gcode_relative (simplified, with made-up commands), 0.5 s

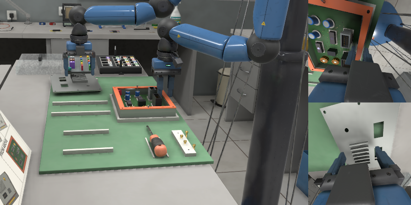R 607 -270 925, 0 -1 -100, 100 9 0, 93. L 317 -3 920, -1 0 -100, -100 0 1, 26. Base. Camera 637 1238 1342, -21 -92 -34, -98 20 5

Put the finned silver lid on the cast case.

T2 G91 G1 X0.2 Y1.4 Z11.6 A0.0 B0.1 C0.4 S25.7
